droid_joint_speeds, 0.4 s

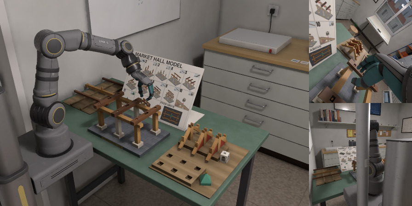R joints -12 5 -27 108 -38 64 92, 415 -187 191, -1 1 -100, 0 -100 -1, 27, tips 13 19 104, 18 59 105, 3 59 105. Torso joints 507. Base. Camera -498 -949 803, 69 54 -48, 61 -79 0

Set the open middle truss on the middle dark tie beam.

[0.56, 0.65, -0.07, -0.61, 0.45, -0.35, -0.63, 0.66, 0.000, 0.000, 0.000, 0.000, 0.000, 0.000, 0.000, 0.000, 0.000, 0.000, 0.000, 0.000, 0.000]
